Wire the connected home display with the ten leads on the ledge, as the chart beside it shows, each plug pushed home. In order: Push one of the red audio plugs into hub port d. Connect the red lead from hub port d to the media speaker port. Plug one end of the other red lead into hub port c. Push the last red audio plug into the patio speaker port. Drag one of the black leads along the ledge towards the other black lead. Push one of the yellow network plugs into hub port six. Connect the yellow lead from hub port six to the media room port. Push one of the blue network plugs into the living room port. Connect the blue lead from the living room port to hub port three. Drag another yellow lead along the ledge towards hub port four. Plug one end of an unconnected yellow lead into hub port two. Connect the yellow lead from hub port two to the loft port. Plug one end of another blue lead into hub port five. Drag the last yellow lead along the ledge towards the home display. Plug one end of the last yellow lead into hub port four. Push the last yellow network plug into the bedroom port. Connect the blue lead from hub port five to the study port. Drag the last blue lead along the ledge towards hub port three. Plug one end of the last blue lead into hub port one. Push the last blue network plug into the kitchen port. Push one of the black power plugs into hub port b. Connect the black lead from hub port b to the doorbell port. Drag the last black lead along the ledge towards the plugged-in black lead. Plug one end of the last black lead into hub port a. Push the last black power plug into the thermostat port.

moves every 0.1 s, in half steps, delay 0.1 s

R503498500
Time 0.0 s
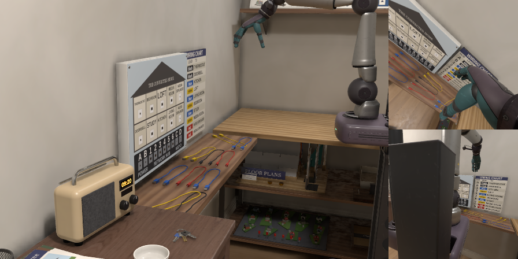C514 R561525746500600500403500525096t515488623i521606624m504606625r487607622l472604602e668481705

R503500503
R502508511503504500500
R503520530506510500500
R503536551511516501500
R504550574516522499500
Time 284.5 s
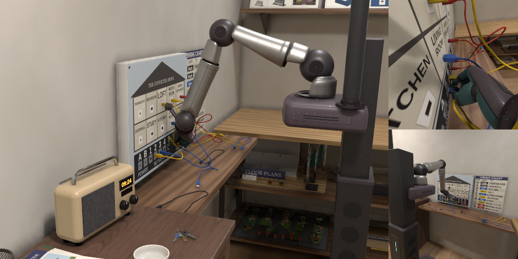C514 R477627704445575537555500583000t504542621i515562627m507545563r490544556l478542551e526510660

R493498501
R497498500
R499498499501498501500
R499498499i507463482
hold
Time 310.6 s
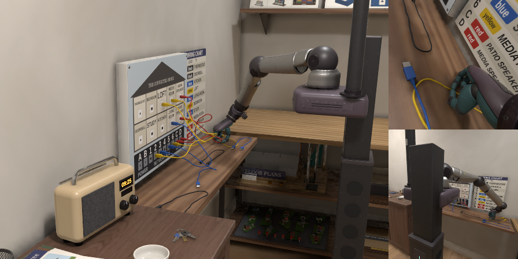C514 R534657815499600505404500473000t518536606i520549607m507545563r490543556l478542551e574549757

R482498500501512501500
R490498501501508501500
R496498498
hold
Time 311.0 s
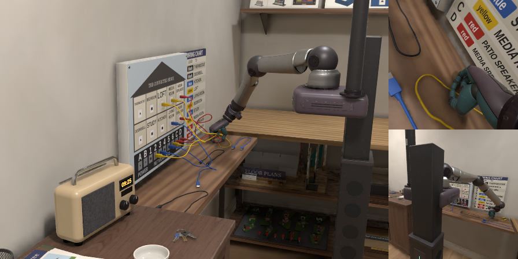C514 R531657816499600506402500481000t518536606i520549607m507545563r490543556l478542551e573549756

hold
hold
R501502499t501507496i501495496m500500501l500500501
Rt500502498i499502499m500499505r500498503l501499503
R503494497500504500500t500497499i498510500m499499509r500499505l501498507
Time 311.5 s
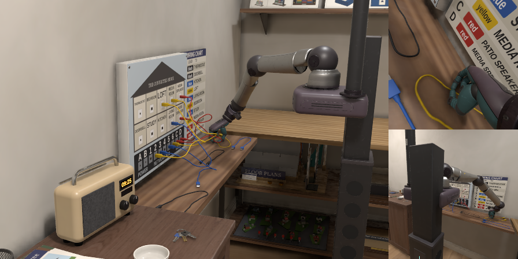C514 R531657816499600506402500481000t518536606i520549607m507545563r490543556l478542551e573549756

R503480495500510500500t500495501i498513501m499500507r500498506l500498505
R506468489499518499500t500495501m500500505
R511466485497526500500m500499503r500500502l500500502
R517466480497536500500m500499503r500500502
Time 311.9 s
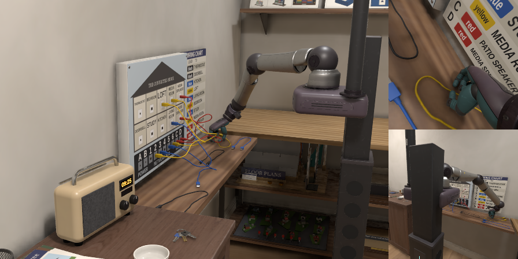C514 R531654815500600505401500488006t518532606i518562608m506544572r490540562l478539557e570542755

R520470477497542500500m500500502r500500502
R521472476497546500500r500500502l501500501
R521476476497548500500r500500502
R521478476496548501500
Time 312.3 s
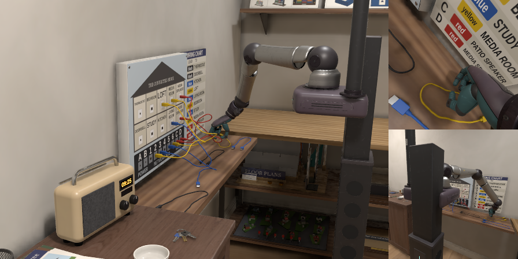C514 R534649812500600504401500512007t518532606i518563608m506543574r490541565l479540559e566530752

R521482476496548501500l500500501
R521484476496548501500
R521484476496548501500
R521484476496550501500
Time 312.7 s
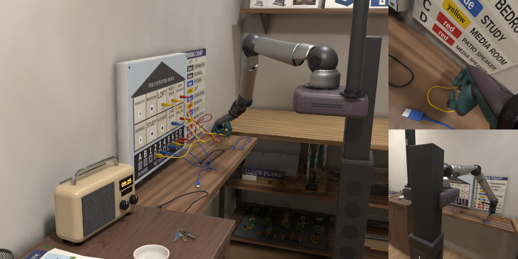C514 R537646808500600501408499539007t518532606i518563608m506543574r490541566l479539560e565522749

R521486476496550501500
R521488476499548501500
R521488476499548501500
R524490476499548501500
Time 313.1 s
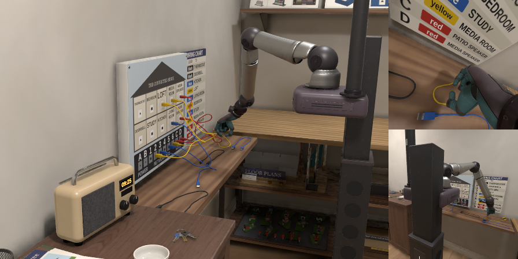C514 R541644804499600499423500564007t518532606i518563608m506543574r490541566l479539560e562517744

R523488477497548503500
R521492479497544503500
R517492480498540504500
R515494484500534503500
